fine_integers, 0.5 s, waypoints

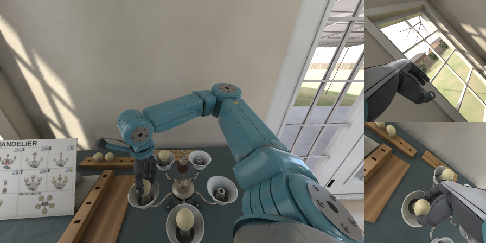R 416 -220 189, -17 39 -91, 37 -83 -42, 34, tips 10 22 124, 23 71 126, 4 70 125. L 535 472 699, 57 0 -82, -82 0 -57, 30, tips 16 -24 124, 21 -69 125, 4 -69 125. Base. Head -54 25. Camera 162 -75 541, 53 -74 -42, -81 -58 0
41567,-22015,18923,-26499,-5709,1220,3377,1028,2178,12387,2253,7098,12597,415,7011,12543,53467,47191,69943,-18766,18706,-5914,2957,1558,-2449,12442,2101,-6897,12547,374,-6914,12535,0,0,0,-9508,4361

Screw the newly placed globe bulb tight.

41594,-21882,19020,-26575,-5467,1279,3764,1006,1924,12380,2272,7364,12610,393,7245,12557,53443,47229,69938,-18766,18705,-5918,2955,1556,-2461,12442,2099,-6904,12545,377,-6920,12532,-6,-5,-2,-9503,4362
